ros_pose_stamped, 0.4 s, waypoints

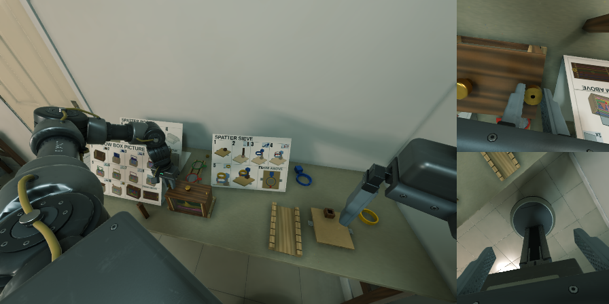R 309 -73 567, 0 0 -100, 0 -100 0, 110. L 371 568 146, 0 0 -100, -31 95 0, 23. Base. Head 36 40. Camera 119 50 779, 62 44 -65, 58 -81 0
right_pose: {position: {x: 0.3086, y: -0.0731, z: 0.5674}, orientation: {x: 1.000, y: -0.001, z: 0.000, w: 0.000}}
right_gripper: {position: 0.1100}
left_pose: {position: {x: 0.3710, y: 0.5675, z: 0.1455}, orientation: {x: 0.155, y: -0.988, z: 0.000, w: 0.000}}
left_gripper: {position: 0.0228}
base: {forward: 0.0000, left: 0.0000, turn_left: 0.000}
head: {pan: 0.620, tilt: 0.701}

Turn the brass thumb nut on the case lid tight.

right_pose: {position: {x: 0.3086, y: -0.0733, z: 0.5672}, orientation: {x: 1.000, y: -0.001, z: 0.000, w: 0.000}}
left_pose: {position: {x: 0.3712, y: 0.5676, z: 0.1463}, orientation: {x: -0.275, y: -0.962, z: 0.000, w: 0.000}}
left_gripper: {position: 0.0000}
